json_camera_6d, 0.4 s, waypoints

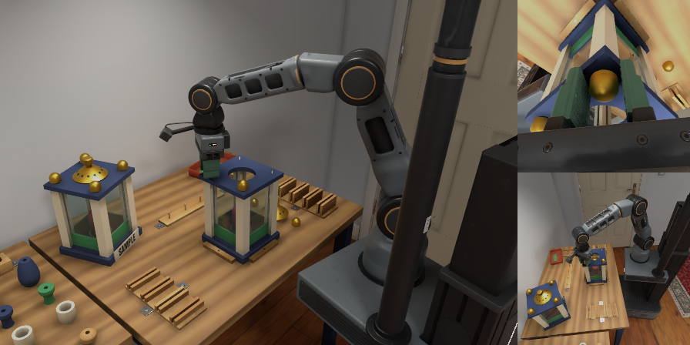R -120 -9 1094, -3 88 47, -28 -46 84, 33. Base. Camera 1516, 2 -88 -48
{"arm": {"position": [-0.120, -0.009, 1.094], "rotation": [-0.959, 0.107, -0.264, -0.283, -0.458, 0.843], "gripper": 0.033}, "base": [0.000, 0.000, 0.000]}

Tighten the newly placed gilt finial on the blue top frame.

{"arm": {"position": [-0.120, -0.010, 1.093], "rotation": [-0.308, 0.442, -0.842, -0.951, -0.170, 0.258], "gripper": 0.033}, "base": [0.000, 0.000, 0.000]}
